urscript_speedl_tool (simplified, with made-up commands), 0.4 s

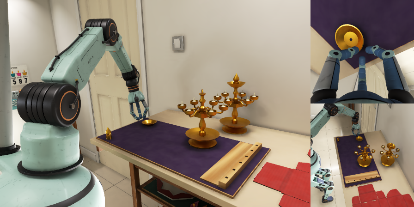R -102 365 1127, 18 98 -8, -91 19 36, 21, tips 0 -18 146, 16 9 146, -16 9 147. Base. Camera 418, -1 25 97, 100 6 0

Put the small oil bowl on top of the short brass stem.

speedl(in_tool([-0.001, -0.014, 0.055, 0.00, -0.02, 0.00]), a=5)
rq_move(218)
set_thumb([0.000, 0.000, 0.000])
set_index([0.000, 0.000, 0.000])
set_middle([0.000, 0.000, 0.000])
set_base([0.000, 0.000, 0.000])
